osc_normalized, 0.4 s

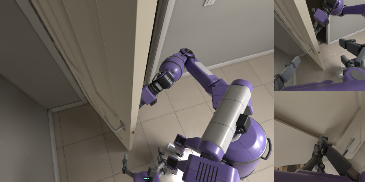R 529 57 1147, 46 68 -57, 8 -67 -74, 0. L 364 233 1236, 41 -71 -58, -86 -52 2, 128. Camera 388 316 1988, 16 -40 -90, -89 -45 5

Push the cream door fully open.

[0.236, 0.540, -0.004, -0.051, -0.086, 0.039, 1.00, 0.000, -0.001, 0.000, 0.000, 0.000, 0.000, -1.00]
